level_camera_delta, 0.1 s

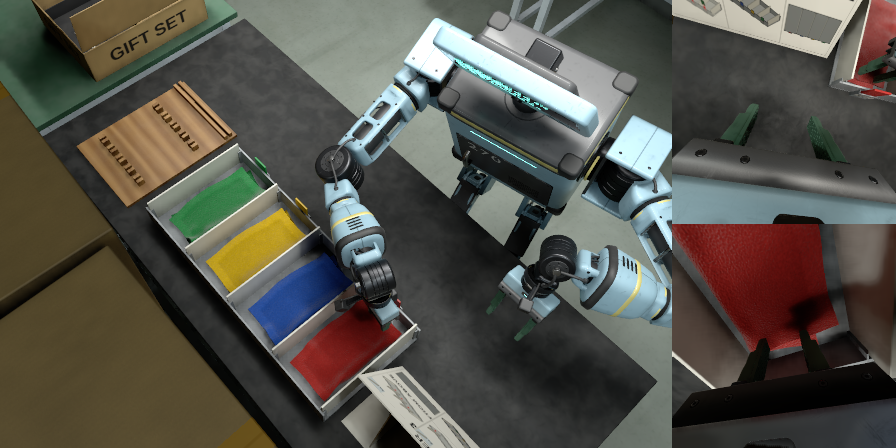R 100 1445 570, 9 100 -3, -51 7 86, 43. L 363 1303 505, -31 91 -27, -66 0 75, 70. Base. Camera 1479, 0 87 50, 100 0 0

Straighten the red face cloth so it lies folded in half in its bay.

R505499505501504498503 L500500500 B500500500
